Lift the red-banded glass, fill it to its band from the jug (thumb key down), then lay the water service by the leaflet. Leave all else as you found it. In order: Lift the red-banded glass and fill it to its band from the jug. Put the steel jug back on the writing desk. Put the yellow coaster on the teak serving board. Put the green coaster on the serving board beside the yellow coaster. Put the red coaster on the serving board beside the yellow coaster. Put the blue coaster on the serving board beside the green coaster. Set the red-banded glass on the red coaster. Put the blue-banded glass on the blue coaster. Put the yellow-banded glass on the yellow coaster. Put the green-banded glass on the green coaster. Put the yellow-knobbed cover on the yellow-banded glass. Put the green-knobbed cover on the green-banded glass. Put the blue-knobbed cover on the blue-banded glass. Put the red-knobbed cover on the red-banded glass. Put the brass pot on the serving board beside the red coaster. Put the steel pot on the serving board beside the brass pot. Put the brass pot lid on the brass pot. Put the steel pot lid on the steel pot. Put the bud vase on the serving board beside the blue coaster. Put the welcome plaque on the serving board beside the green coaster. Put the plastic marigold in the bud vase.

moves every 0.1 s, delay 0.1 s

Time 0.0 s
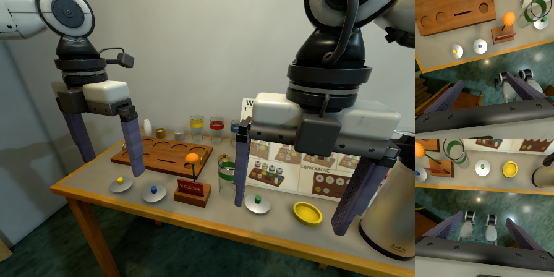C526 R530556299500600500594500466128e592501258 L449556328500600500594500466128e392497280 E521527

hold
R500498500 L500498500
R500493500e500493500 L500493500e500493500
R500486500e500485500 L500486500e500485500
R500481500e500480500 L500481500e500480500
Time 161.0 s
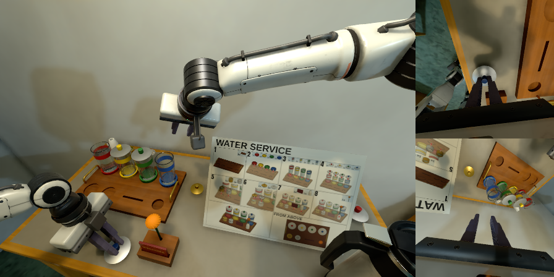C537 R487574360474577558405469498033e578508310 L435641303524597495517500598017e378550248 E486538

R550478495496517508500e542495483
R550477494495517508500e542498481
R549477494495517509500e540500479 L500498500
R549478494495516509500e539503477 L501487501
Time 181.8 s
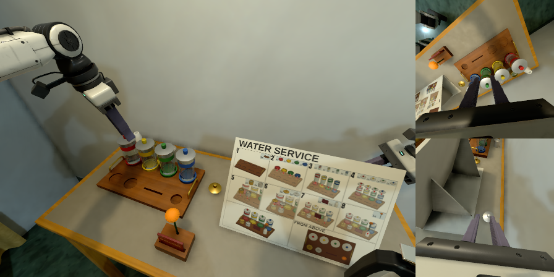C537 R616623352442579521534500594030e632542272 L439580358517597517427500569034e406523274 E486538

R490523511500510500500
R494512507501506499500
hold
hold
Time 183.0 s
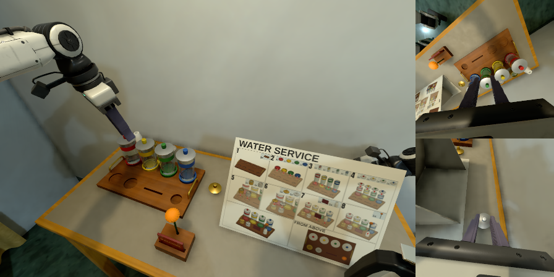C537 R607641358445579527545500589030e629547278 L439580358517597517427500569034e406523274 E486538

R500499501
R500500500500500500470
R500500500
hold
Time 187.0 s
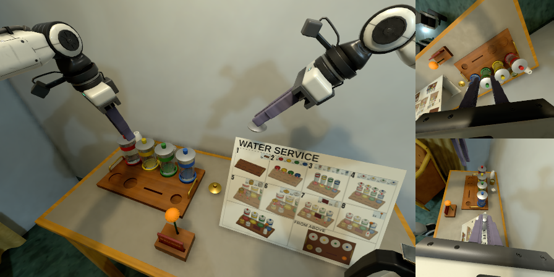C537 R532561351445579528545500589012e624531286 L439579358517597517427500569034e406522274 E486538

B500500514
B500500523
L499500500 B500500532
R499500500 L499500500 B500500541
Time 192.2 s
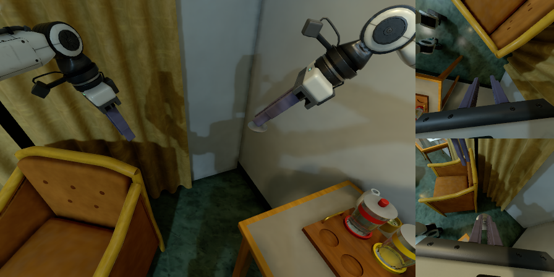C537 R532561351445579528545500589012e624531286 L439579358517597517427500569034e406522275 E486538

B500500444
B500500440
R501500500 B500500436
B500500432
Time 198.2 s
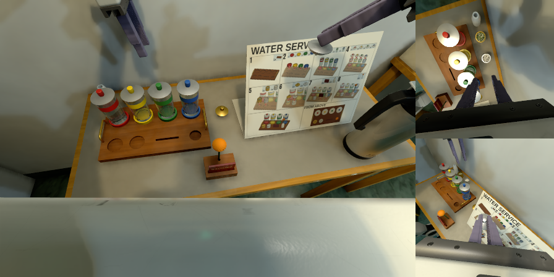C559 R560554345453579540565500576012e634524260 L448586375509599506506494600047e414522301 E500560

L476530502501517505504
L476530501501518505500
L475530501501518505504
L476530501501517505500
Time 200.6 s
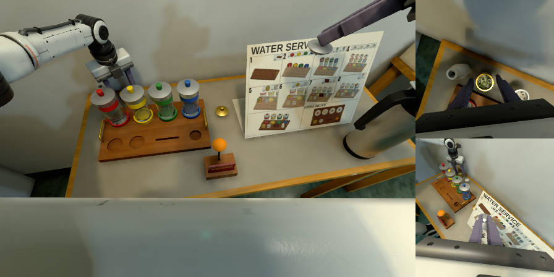C559 R560554345453579540565500576012e634524260 L416634377492599509574500567066e412545299 E500560

hold
L500500501500500500460
L500500501500500500460
L500500500500500500460
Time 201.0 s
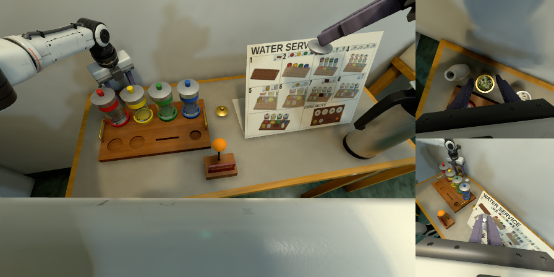C559 R560554345453579540565500576012e634524260 L417634377492599509575500567066e412545299 E500560

hold
hold
L500500500500500500460
L501498500500500500490
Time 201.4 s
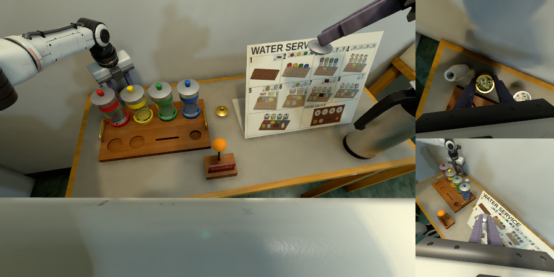C559 R560554345453579540565500576012e634524260 L416634377492599509575500567050e412545299 E500560

L501485500500500500490
L501470499500500500490
L502458495500499500500
L504451492500498500500e482469494
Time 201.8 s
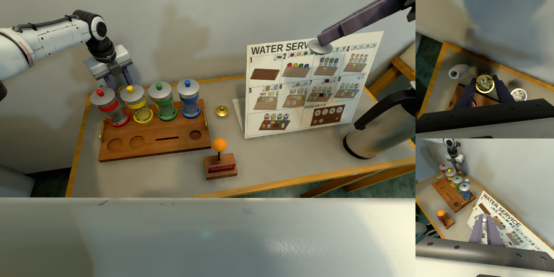C559 R560554345453579540565500576012e634524260 L417622376492599510574500567050e407539298 E500560

Re500497499 L506448491499498500500e486468494
L507448489499498500500e488473493
L506450484499497500500e485474489
L505452478e483474487
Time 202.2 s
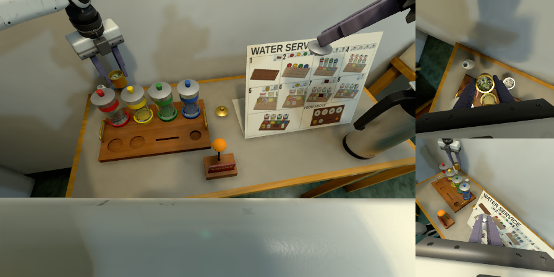C559 R560554345453579540565500576012e634523259 L420600371491599510572500570050e400526294 E500560

L504461468499498499500e477479482
L503470459499497499500
L501482452
L499493448499499500500
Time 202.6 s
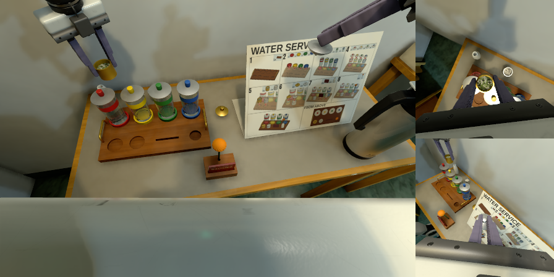C559 R560554345453579540565500576012e634523260 L421587357491599510570499572050e388519283 E500560

L498504448499498500500
L498513449e475503470
L497525454498497500500
L497535461498496500500
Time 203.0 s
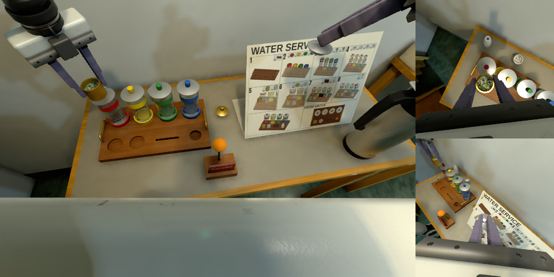C559 R560554345453579540565500576012e634523260 L421591332490599510567499574050e377521270 E500560

L497544472499496499500
L497549482499496499500
L497551489499495500500
L497550493500496500500e501514503
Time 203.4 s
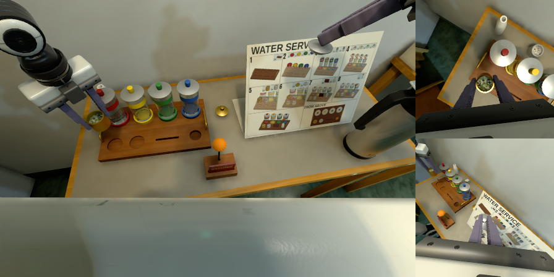C559 R560554345453579540565500576012e634523260 L420612323490599507562501579050e374529267 E500560

L498541495501497500500e501510503
L498529496501497500500
L499515498
hold
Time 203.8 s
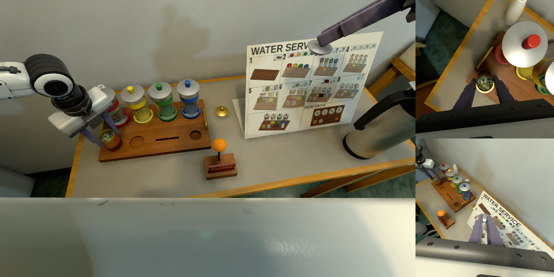C559 R560555345453579540565500576012e634523260 L419626322490599508559500581050e375533268 E500560

hold
hold
hold
L500503500
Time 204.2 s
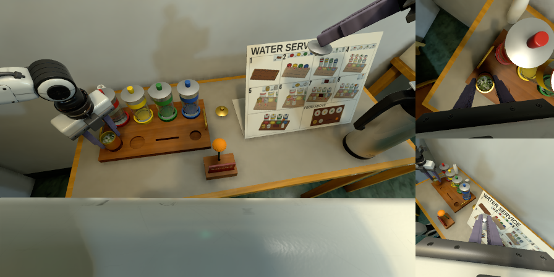C559 R560555345453579540565500576012e634523260 L419626322490599508559500581050e375533268 E500560

L500507501
L500508501
L500507500
L500508500
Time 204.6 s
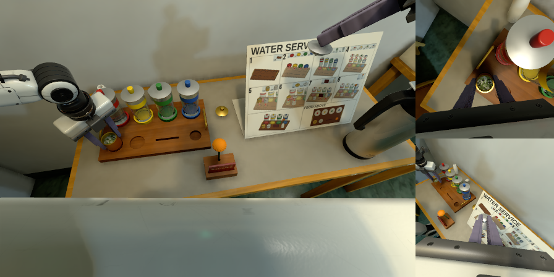C559 R560554345453579540565500576012e634523260 L419629322490599508559500581050e375534269 E500560

L500507500
L500504500
hold
hold
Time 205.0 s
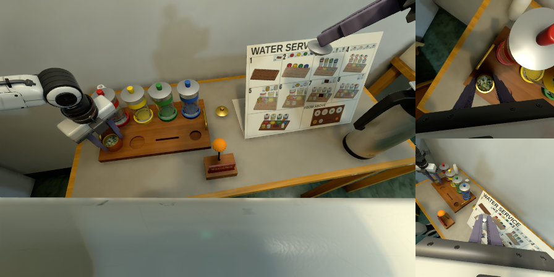C559 R560554345453579540565500576012e634523260 L419631322490599508559500581050e375535269 E500560

L500501500500500500516
hold
hold
hold
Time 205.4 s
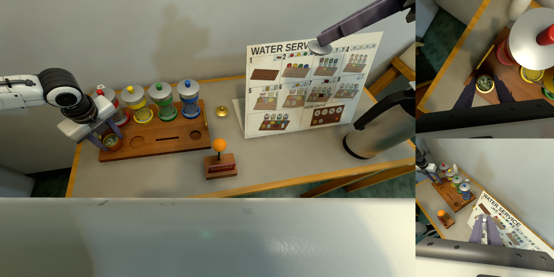C559 R560555345453579540565500576012e634523260 L419632322490599508559500581066e375535269 E500560

L501492499
L503477498
L506464500500502500500
L511458502499506500500
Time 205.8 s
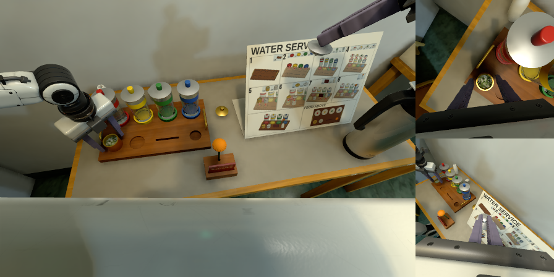C559 R560554345453579540565500576012e634523260 L420622322490599508560499580066e374532268 E500560

L517456506499511500500e504482506
Re500504501 L524456511499515500500e509481513
L526458518500518500500e513483517
L523460525500518500500e516484519
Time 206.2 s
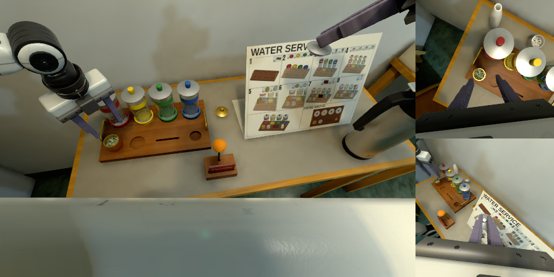C559 R560555345453579540565500576012e634524260 L428605325492599509573500568066e378525272 E500560

L516465534499516500500e519484521
L507475544499512500500
L500486551500509500500
L496498553500507500500
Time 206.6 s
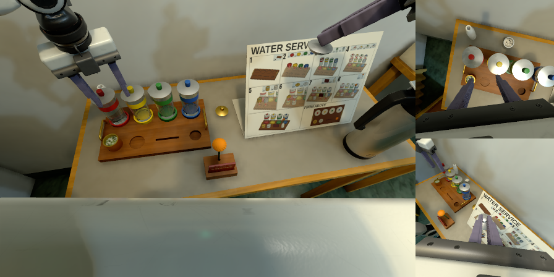C559 R560554345453579540565500576012e634524260 L433591345494599510587501549066e387520283 E500560

L498510552501506500500
L504523548501505500500e530510524
L510533541501505500500
L515541534502506500500
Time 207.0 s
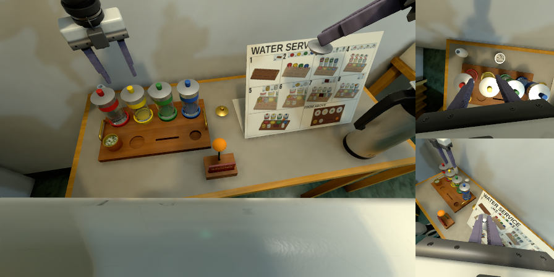C559 R560554345453579540565500576012e634524260 L434597364495599509591500542066e401524294 E500560

L518545529502506500500
L519546526502506500500
L517541523502505501500
L513533518501504501500
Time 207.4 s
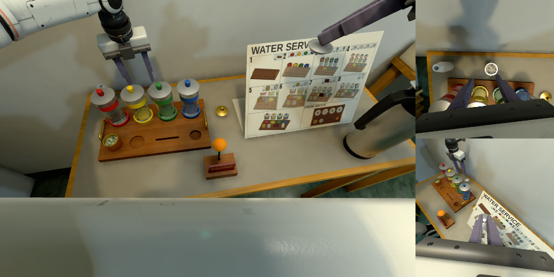C559 R560554345453579540565500576012e634524260 L442618377497599510595500532066e417536302 E500560

L508521512
L503510505
hold
hold
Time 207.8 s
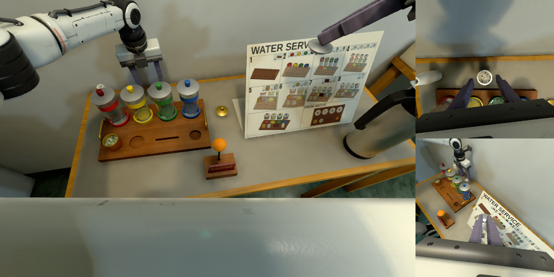C559 R560554345453579540565500576012e634524260 L445623380496599511595500531066e423540304 E500560

hold
L499511503501500500500
L498521504
L499525503
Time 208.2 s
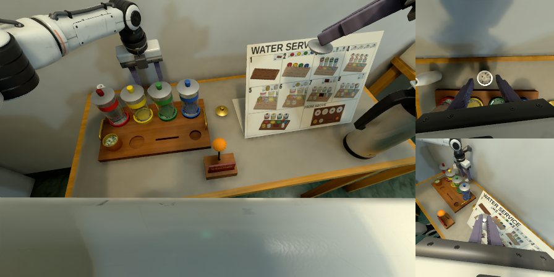C559 R560554345453579540565500576012e634524260 L444628381497599511595500531066e425543304 E500560

L499522503501500500500
L500513502
L499504501
hold
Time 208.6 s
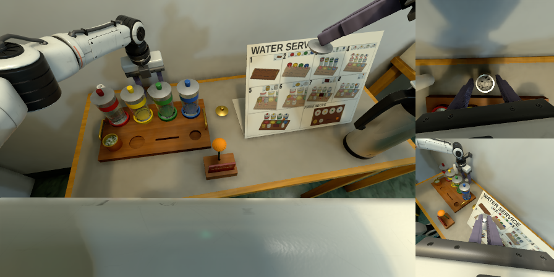C559 R560554345453579540565500576012e634524260 L444634382497599512595500531066e428547304 E500560

L500500500500500500460
L500500500500500500460
L500500500500500500460
hold
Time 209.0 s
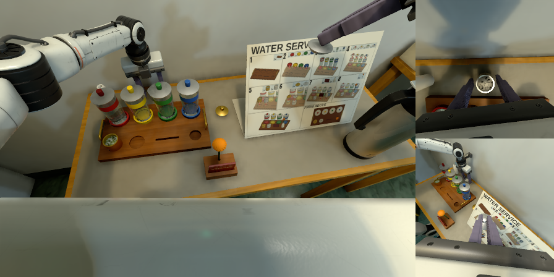C559 R560554345453579540565500576012e634524260 L444634382497599512595500531050e428547304 E500560

L500500500500500500490
L500500500500500500490
L500497500500500500490
L501485500e494487501
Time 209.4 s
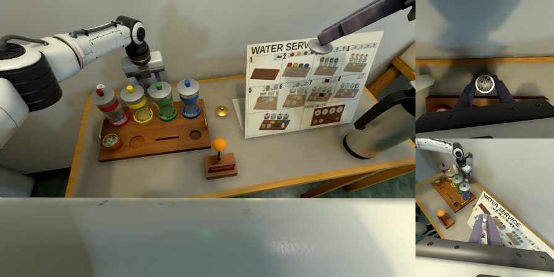C559 R560554345453579540565500576012e634524260 L444634382496599512595500531049e428547304 E500560

L501470499500501500500
L502457495500503500500
L504450491499505500500
L504447489499506500500
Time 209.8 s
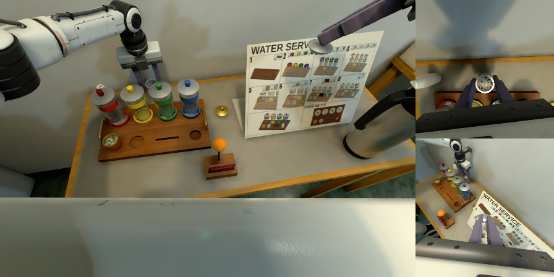C559 R560554345453579540565500576012e634524260 L445616380497599513596500526049e419536303 E500560

L505448487499507500500e483470495
L504449483499507500500e481471492
L502453477499507500500e477473488
L500461467499507499500e470478484
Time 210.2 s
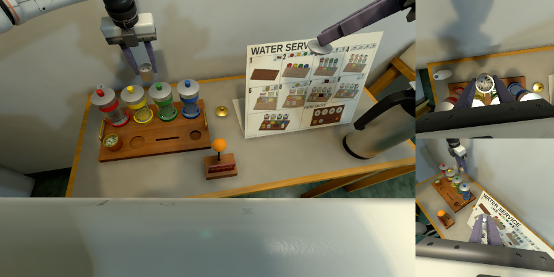C559 R560555345453579540565500576012e634524260 L447595373498599513599500516049e410524299 E500560

L497471457499506499500e464483479
L493482451499505500500e463488476
L491494448499505500500e464494474
L490505448499505500500
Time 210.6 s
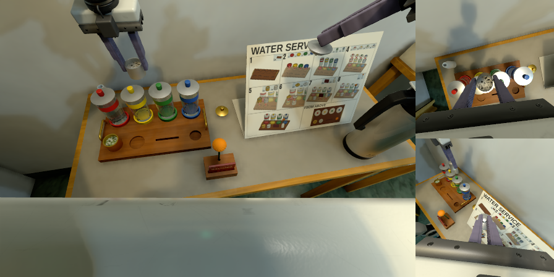C559 R560554345453579540565500576012e634524260 L445586352499599514600500507049e393518288 E500560

L490513449498506500500
L491524454498508500500
L491535461499510500500
L493544472499512500500
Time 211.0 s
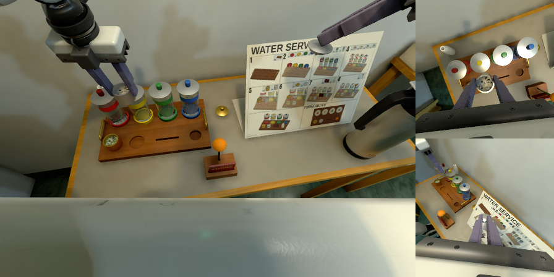C559 R560554345453579540565500576012e634524260 L441596332500599514600500495049e381523277 E500560

L495549481499513500500e492517492
L496551488499513500500e494516495
L496550493500513499500e498518498
L497542495500510500500
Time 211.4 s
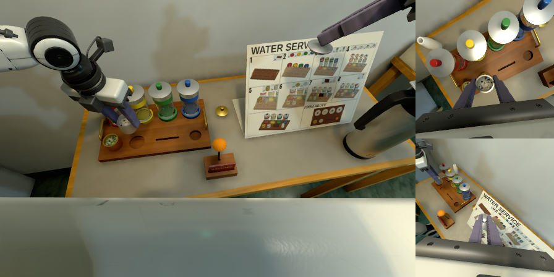C559 R560555345453579540565500576012e634524260 L439618326503599512597500475049e379531274 E500560

L498530497500507500500
L499515498500504500500
hold
hold
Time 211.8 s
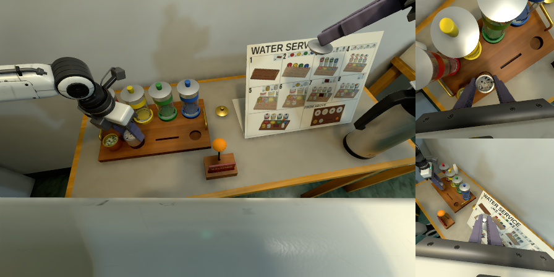C559 R560554345453579540565500576012e634524260 L438626325504599512595500469049e379534275 E500560

hold
hold
hold
L501503501
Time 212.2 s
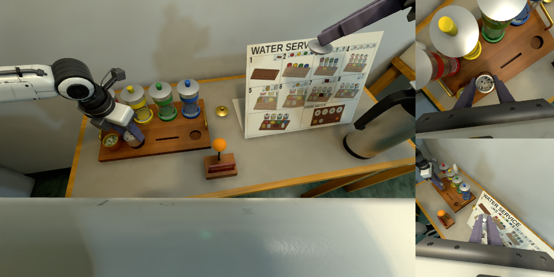C559 R560554345453579540565500576012e634524260 L438626325504599512595500469049e379534275 E500560

L501507501
L500508500
L500507500
L500507500
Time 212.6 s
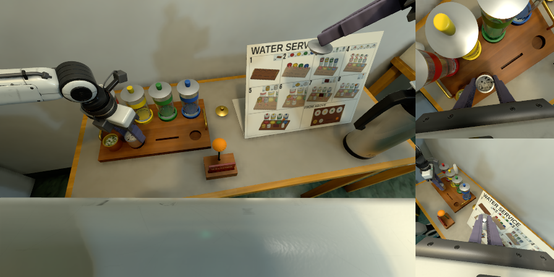C559 R560554345453579540565500576012e634524260 L439629325504599512595500469049e380535275 E500560

L500507500
L500505500
hold
hold
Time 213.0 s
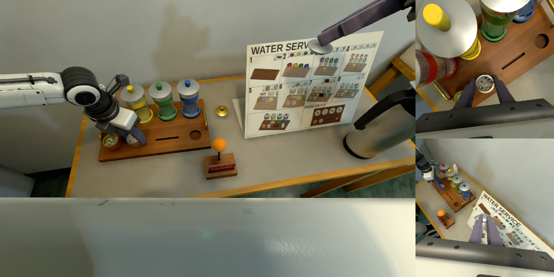C559 R560554345453579540565500576012e634524260 L439631325504599512595500469049e380536276 E500560

hold
L500501500500500500516
hold
hold
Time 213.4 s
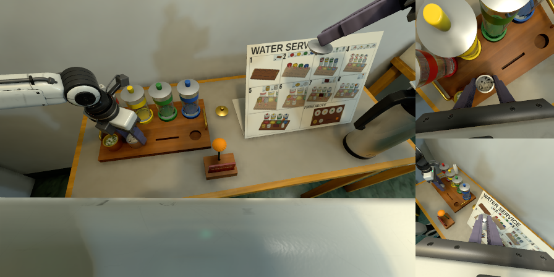C559 R560554345453579540565500576012e634524260 L439631325504599512595500469059e380536276 E500560

hold
L500492499
L499477497
L506469498501502500496
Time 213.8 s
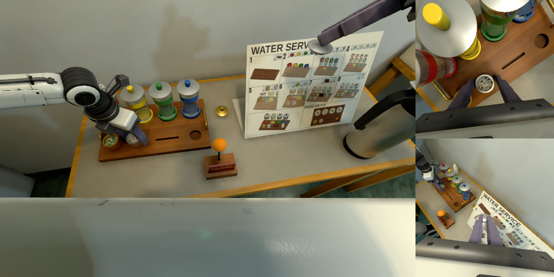C559 R560554345453579540565500576012e634524260 L438627325504599512595500469065e379535274 E500560

L521471502501505499500e506487509
L535481506501508499489e518490521
L547492510501510499500e527496530
L553499512501511499487
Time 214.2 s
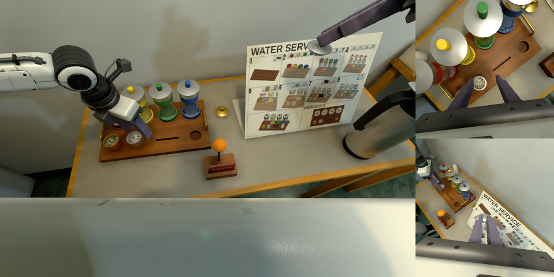C559 R560555345453579540565500576012e634524260 L450619327506599513592500460054e385531282 E500560

L554499512502512499500
L554500511502512498493
L554500512502512498500e539503525
L554501515502512498494e542502523
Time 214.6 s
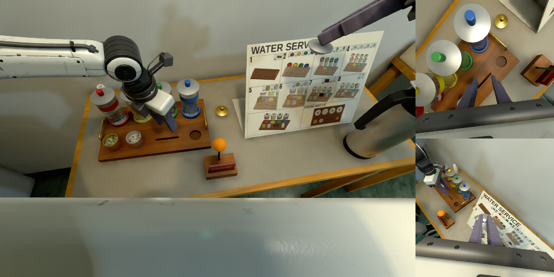C559 R560554345453579540565500576012e634524260 L474618332510599514583499444040e402532296 E500560

L553502518502512498500e541505519
L550504522502511498497e543508516
L546507529503511498500
L541510535503511498500
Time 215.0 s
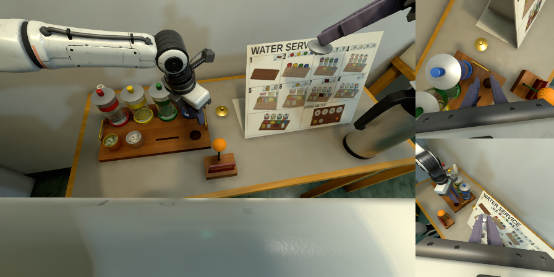C559 R560555345453579540565500576012e634524260 L499621344515598514570499429031e422536304 E500560

L536512539502511498500
L528512538502509498500
L519510532503507499500
L510507521502504499500
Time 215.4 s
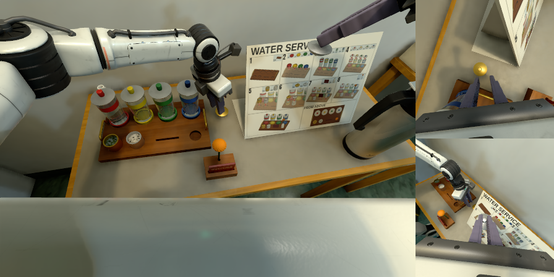C559 R560555345453579540565500576012e634524260 L511625358519597513560499420031e441543305 E500560

L503503510
hold
L499500501501500500500
hold
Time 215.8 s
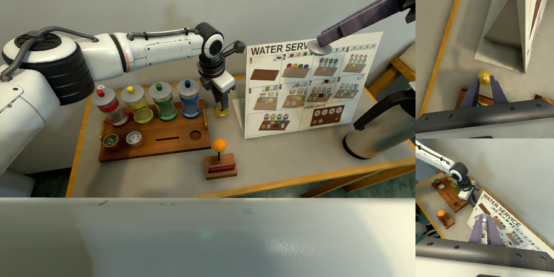C559 R560555345453579540565500576012e634524260 L513626362520597513558499419031e443544305 E500560

L500505501501500500500
L501513503
L503519503
L504519504
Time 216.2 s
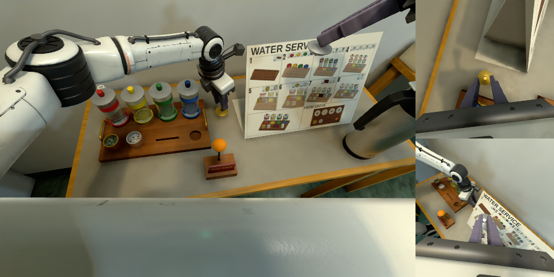C559 R560555345453579540565500576012e634524260 L513631362520597514558500419031e445547305 E500560

L503514502
L501506501
hold
hold
